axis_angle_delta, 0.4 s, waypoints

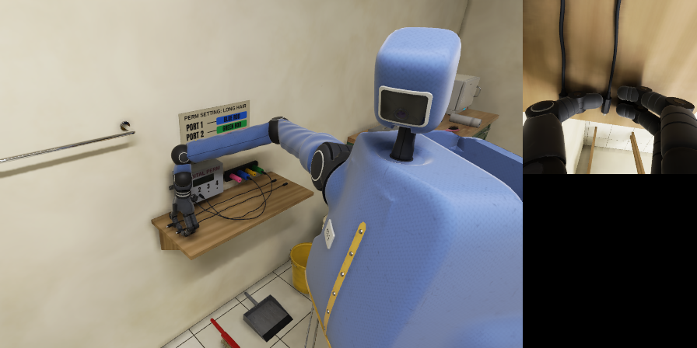R 558 -687 883, 7 7 -100, -68 73 0, 20, tips 0 -22 158, 15 20 159, -15 21 160. Base. Camera 418 520 1778, -15 -88 -45, -99 15 3

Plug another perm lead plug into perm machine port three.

position: 0.0 0.0 -0.2; rotation: 0.28 -0.96 0.06 0.2; gripper: 1.0; thumb: 0.0 0.5 0.0; index: 0.0 -0.4 0.1; middle: 0.0 -0.6 0.0
